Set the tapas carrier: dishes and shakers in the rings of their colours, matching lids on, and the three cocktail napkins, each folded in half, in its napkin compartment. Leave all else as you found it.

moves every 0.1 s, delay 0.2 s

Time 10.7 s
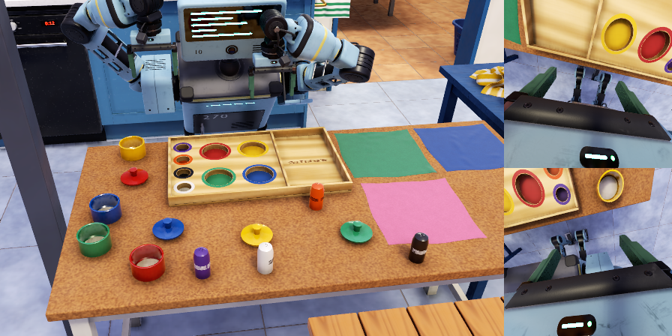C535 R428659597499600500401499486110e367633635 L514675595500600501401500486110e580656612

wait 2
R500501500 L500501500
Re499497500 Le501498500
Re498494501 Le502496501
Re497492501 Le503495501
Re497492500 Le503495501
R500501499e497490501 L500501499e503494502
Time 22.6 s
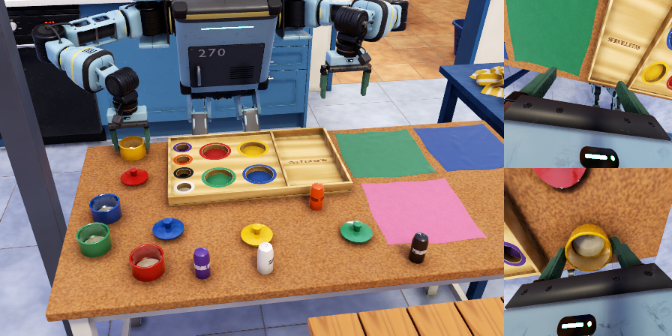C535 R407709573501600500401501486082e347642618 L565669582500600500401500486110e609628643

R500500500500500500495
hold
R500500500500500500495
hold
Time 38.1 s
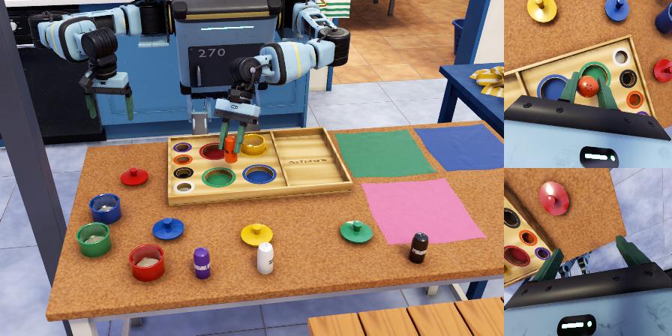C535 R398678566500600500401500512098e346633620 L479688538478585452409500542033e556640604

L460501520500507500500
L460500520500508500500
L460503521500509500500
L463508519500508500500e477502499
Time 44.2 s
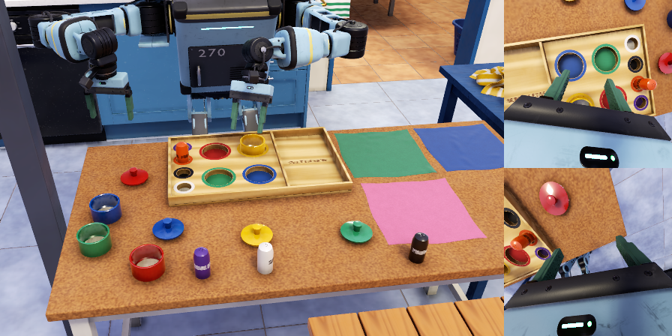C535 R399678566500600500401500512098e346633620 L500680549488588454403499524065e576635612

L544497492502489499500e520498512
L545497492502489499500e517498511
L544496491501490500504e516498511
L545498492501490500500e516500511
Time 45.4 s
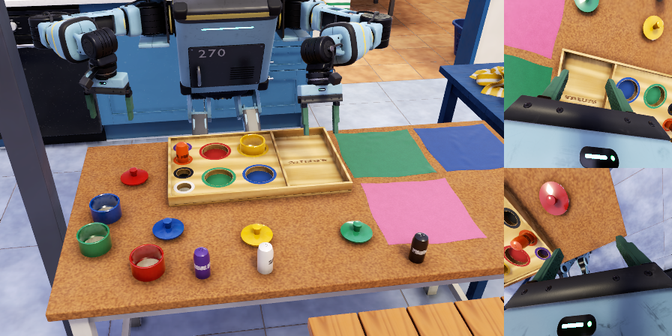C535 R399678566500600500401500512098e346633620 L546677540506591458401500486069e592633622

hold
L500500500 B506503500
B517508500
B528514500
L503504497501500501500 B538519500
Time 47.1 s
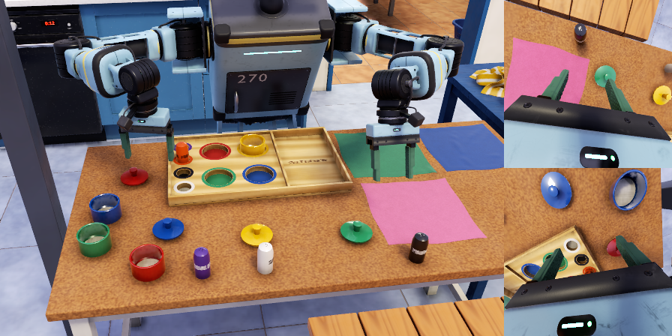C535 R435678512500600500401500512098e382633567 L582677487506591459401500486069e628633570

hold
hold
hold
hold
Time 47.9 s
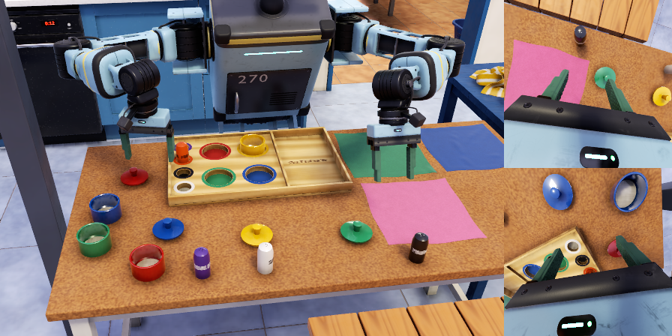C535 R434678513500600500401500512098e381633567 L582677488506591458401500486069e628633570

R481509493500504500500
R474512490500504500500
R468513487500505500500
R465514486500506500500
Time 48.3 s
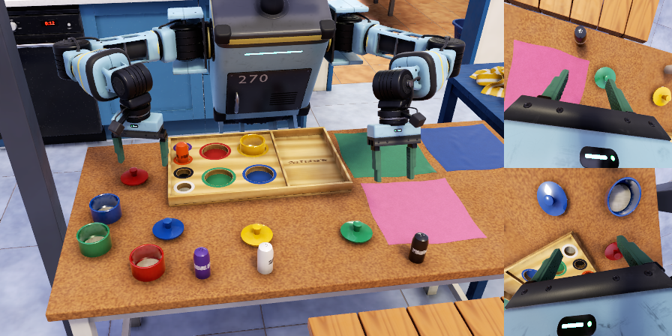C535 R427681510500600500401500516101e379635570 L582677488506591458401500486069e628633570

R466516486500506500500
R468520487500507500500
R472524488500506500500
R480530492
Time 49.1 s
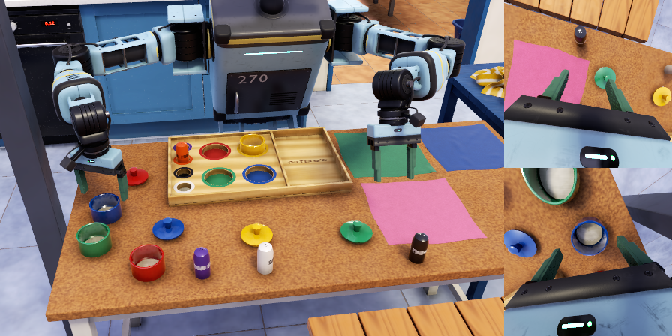C535 R404702501500600501404499529098e378641572 L582677488506591458401500486069e628633570

R500511500
R500505500
hold
hold
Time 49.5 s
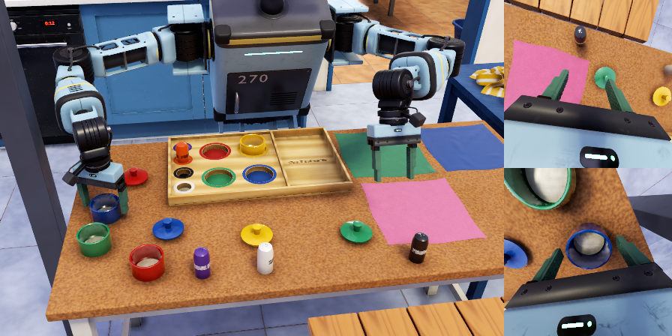C535 R404708501500600500404500529098e378642572 L582677488506591458401500486069e628633570

hold
R500500500500500500495
hold
R500500500500500500495
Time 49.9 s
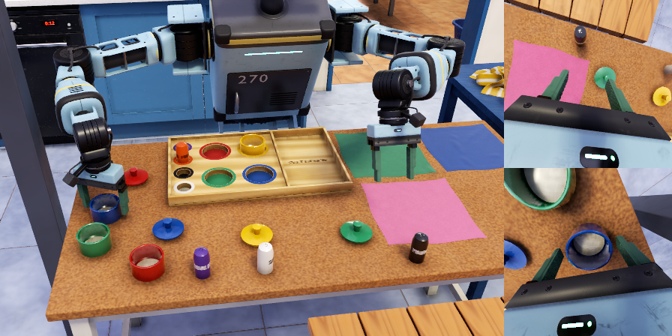C535 R404708501500600500404500529093e378642572 L582677488506591458401500486069e628633570

hold
R500500500500500500495
hold
R500500500500500500495
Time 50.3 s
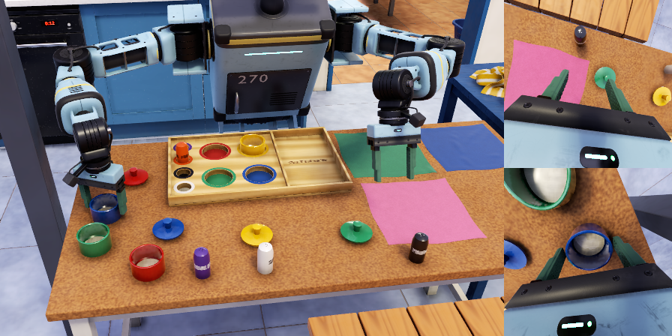C535 R404708501500600500404500529083e378642572 L582677488506591458401500486069e628633570

hold
R500500500500500500495
hold
R500500500500500500495
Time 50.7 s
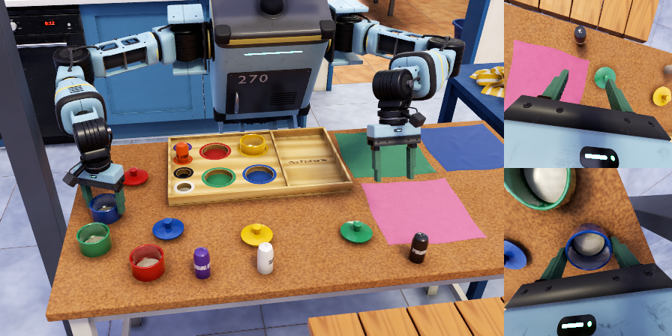C535 R404708501500600500404500529075e378642572 L582677488506591458401500486069e628633570

hold
R500500500500500500495
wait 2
R500496500
R500491500
R500482500
R501475501
R508467503
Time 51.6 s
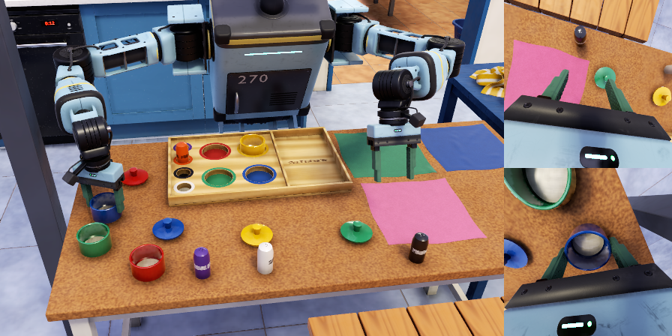C535 R404704501500600500404500529075e378641572 L582677488506591458401500486069e628633570

R516465507500499500500
R528474511500496500500
R537488514501495500500
R541496515501495500500
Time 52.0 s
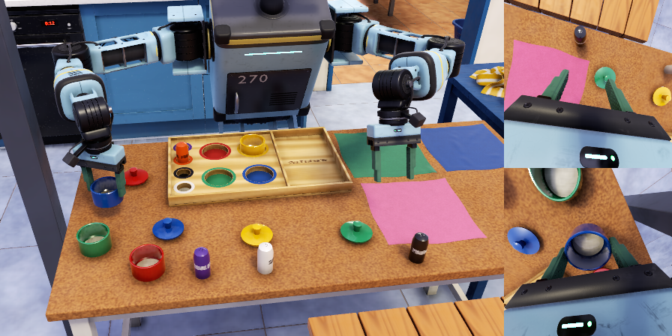C535 R411691504500600499404500527075e378638572 L582677488506591458401500486069e628633570

R541499516500494500500
R541500517500494500500e506496491
R542500517500495499500
R542500516500495499500
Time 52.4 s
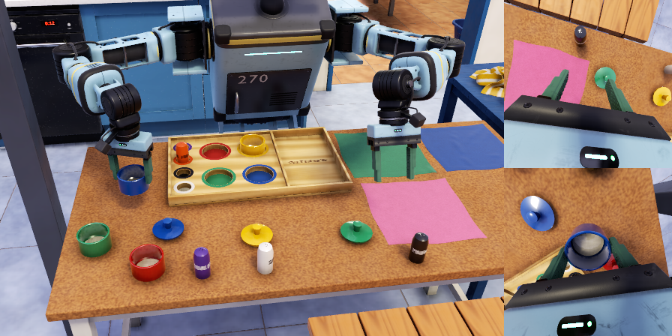C535 R427690510499600500402500519075e380637569 L582677488506591458401500486069e628633570

R542501516501495500500
R542500516501494500500
R542500517500494500500e516497481
R542500517500495500500e518496480
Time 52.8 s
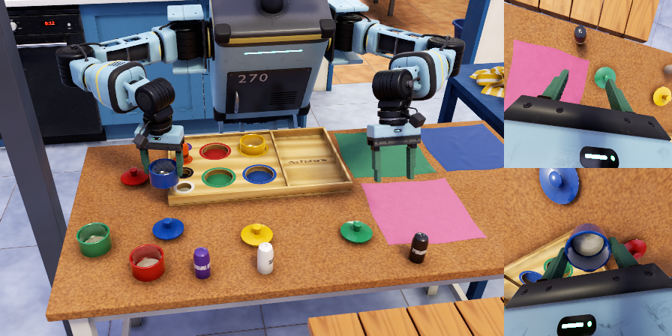C535 R446691517500600500401500512075e386637561 L582677488506591458401500486069e628633570

R542500516500495500500e522497478
R542500516500495499500e525498478
R542500516500495499500e527499478
R541500516500494500500e530499478
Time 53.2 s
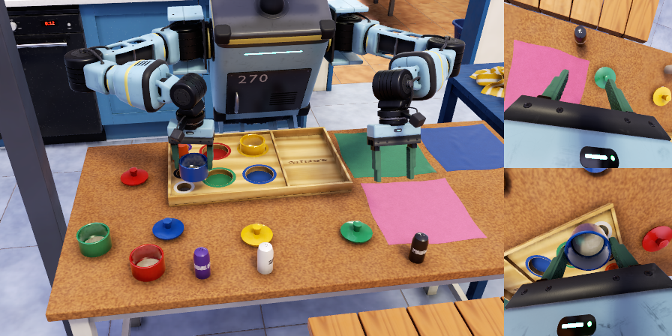C535 R465691524500600500400500503075e396636551 L582677488506591458401500486069e628633570

R541500516500494500500e531498479
R542499516500495500500
R541501516500495500500
R541502516500494499500
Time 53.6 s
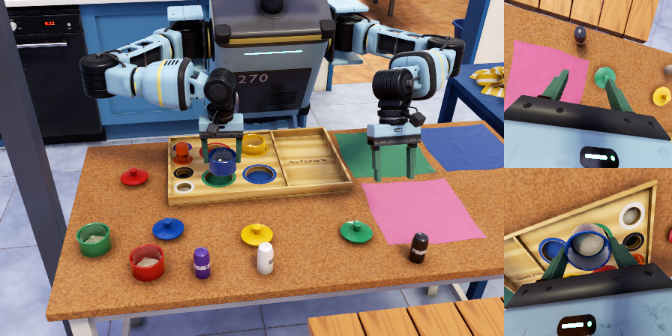C535 R485691532499600500400499494075e410635542 L582677488506591458401500486069e628633570

R539506515500494499500
R529512511
R517517507500499500500
R507515503e508505498
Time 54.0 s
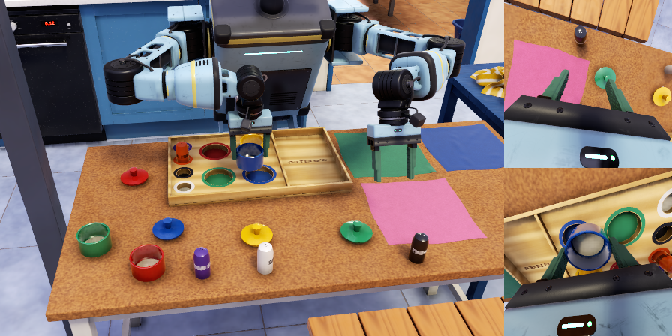C535 R501693537500600500401500487075e426637535 L582677488506591458401500486069e628633570

R502511501
R500505500
hold
hold
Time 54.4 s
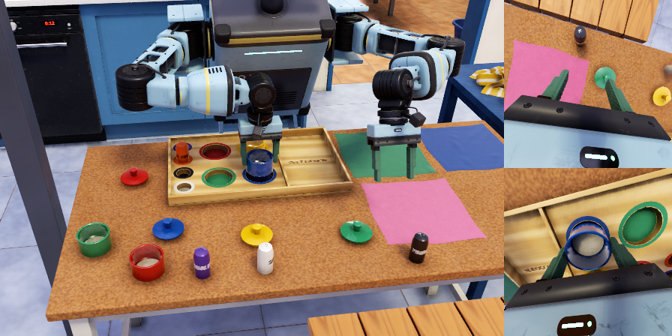C535 R504699538500600500401500487075e428639535 L582677488506591458401500486069e628633570

hold
R500501500
R500503500
R500503501
R500503500
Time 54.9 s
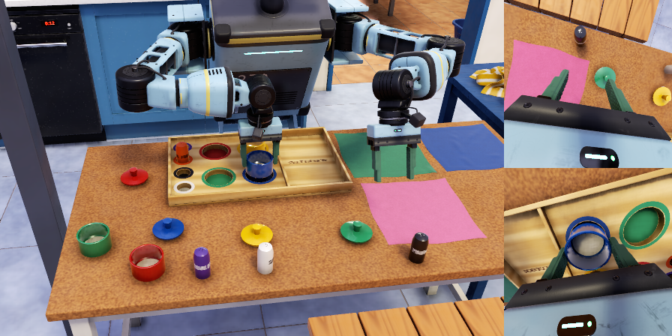C535 R504700538500600500401500487075e428640535 L582677488506591458401500486069e628633570

R500503500
R500503500
R500503500
R500504500
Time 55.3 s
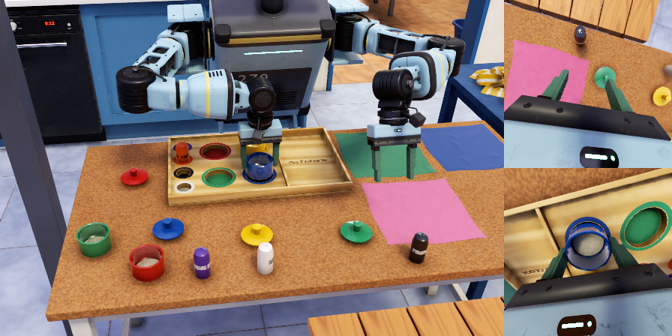C535 R504701538500600500401500487075e428641535 L582677488506591458401500486069e628633570

R500504500
R500504500
R500504500
R500504500
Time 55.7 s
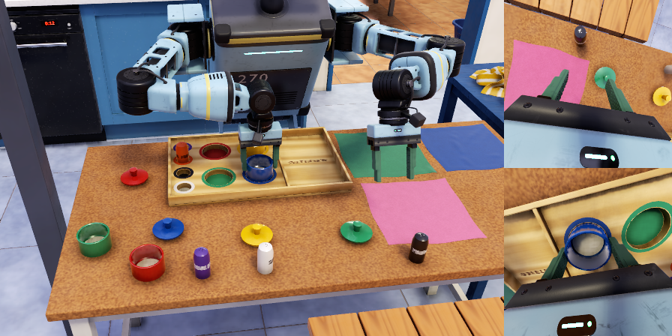C535 R504703538500600500401500487075e428642535 L582677488506591458401500486069e628633570

R500504500
R500504500
R500504500
R500504500
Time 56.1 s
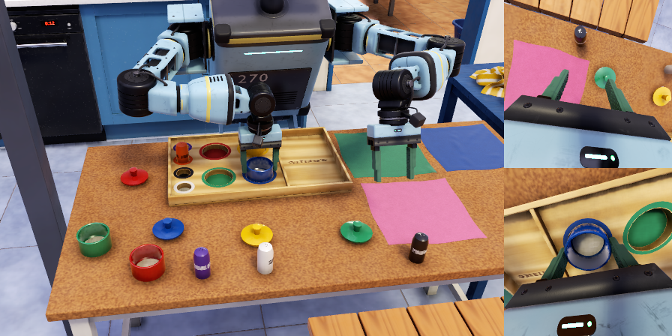C535 R504705538500600500401500487075e428643535 L582677488506591458401500486069e628633570

R500504500
R500500500
hold
hold
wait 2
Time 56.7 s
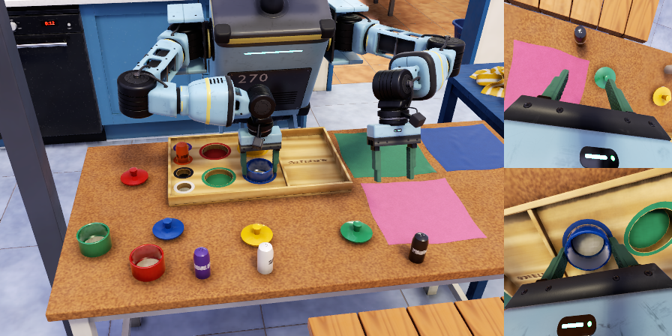C535 R504706538500600500401500487075e428643535 L582677488506591458401500486069e628633570

hold
R500500500500500500515
R500500501
hold
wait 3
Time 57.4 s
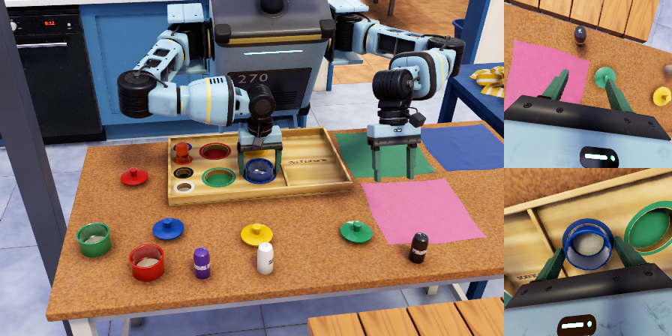C535 R504706539500600500401500487090e428643535 L582677488506591458401500486069e628633570

R500496500
R500491500
R500483500
R499476499
R492469494500501500500
R483467489500502500500
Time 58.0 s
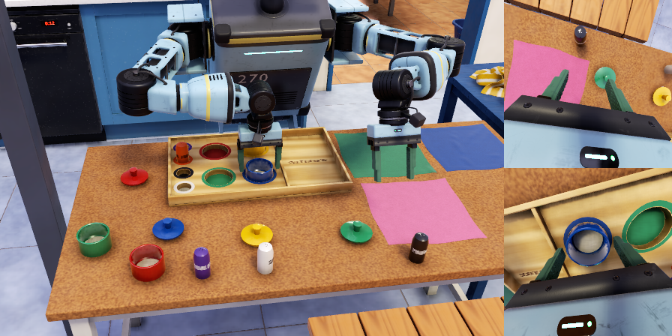C535 R504701538500600500401500487090e427640535 L582677488506591458401500486069e628633570

R473477482500504500500
R467490477500506500503
R464497474501507500500
R463500474501507500500e469498515
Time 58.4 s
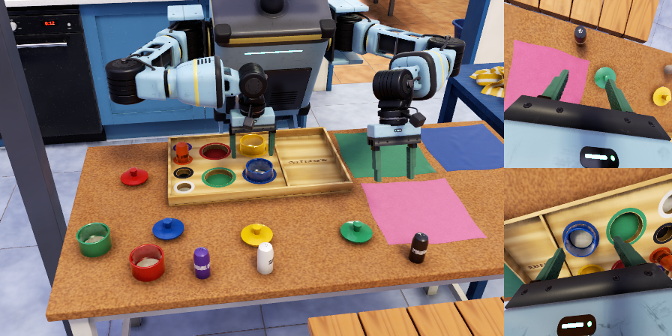C535 R493689531500600500400500493091e417635539 L582677488506591458401500486069e628633570

R462501474500507501500
R463501474499507501500
R463501474500507500500
R463501474500506500500
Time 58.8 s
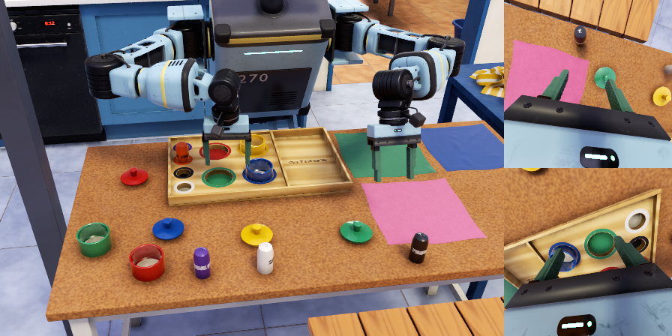C535 R476689520500600500400500503093e404635545 L582677488506591458401500486069e628633570

R463501475500506500503
R463501475500507500500
R463500474500507501500
R463500474499507501500e491498508
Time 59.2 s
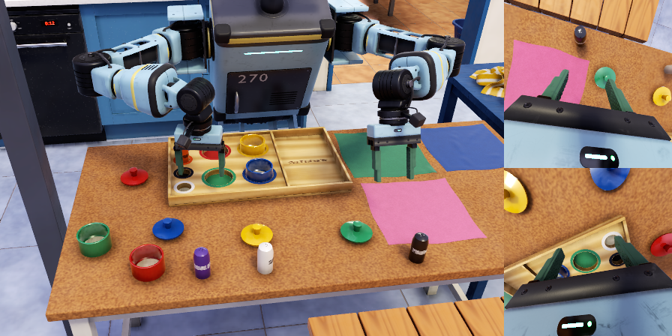C535 R459690509501600501401501513096e396637551 L582677488506591458401500486069e628633570

R464501474499506500500e491497508
R463501474500506500500
R463501475500507500503
R463500474499507500500
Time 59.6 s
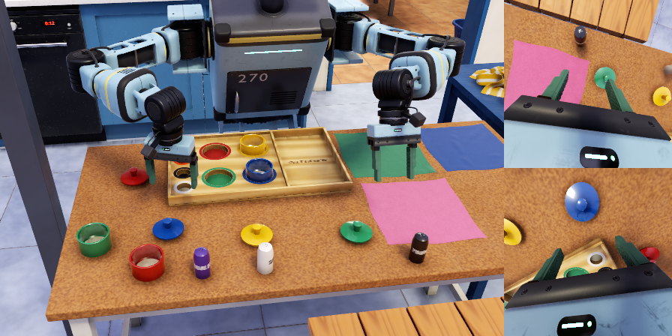C535 R443690498500600501403500523096e392636554 L582677488506591458401500486069e628633570

R463501474500507500500
R463501474500507500500
R463501474500506501500
R463501474500506501500
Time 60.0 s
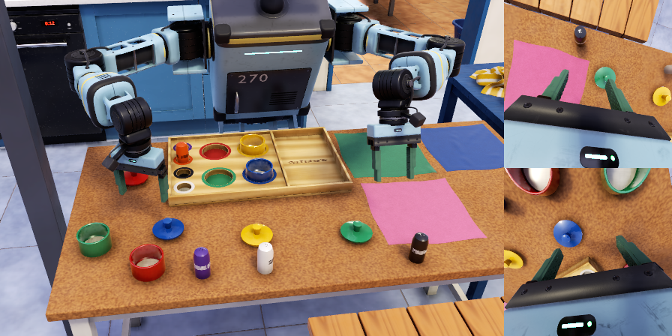C535 R426690486501600501406501533099e392637554 L582677488506591458401500486069e628633570

R464503475499507500503
R465507475499507500500
R472520480499505501500
R481531485500503501496
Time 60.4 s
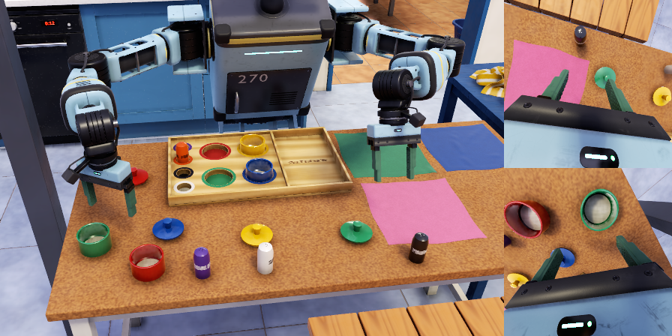C535 R411692477501600501409501542102e397638551 L582677488506591458401500486069e628633570

R490533492
R498528497
R501520500
R501512500
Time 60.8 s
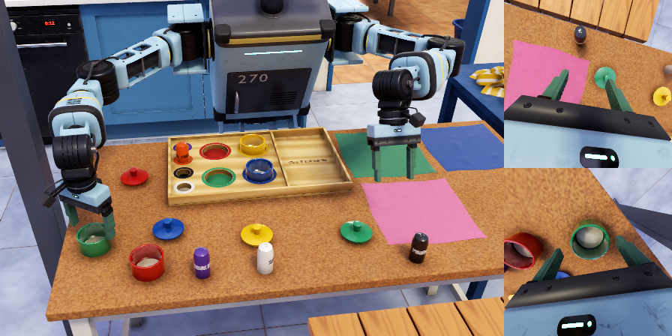C535 R404704472500600501411500545098e401644548 L582677488506591458401500486069e628633570

hold
hold
R500500500
hold
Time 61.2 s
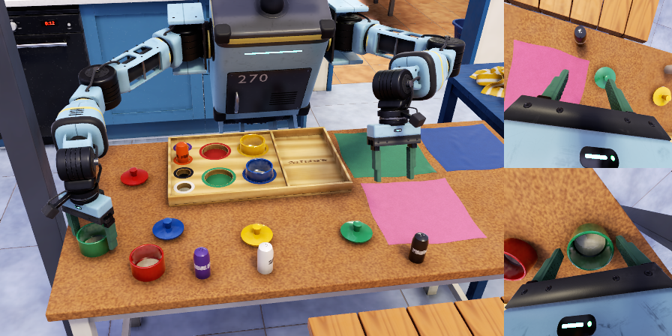C535 R404708472500600501411500545098e401645548 L582677488506591458401500486069e628633570

R500501500500500500495
hold
R500500500500500500495
R500500500500500500495
R500500500500500500495
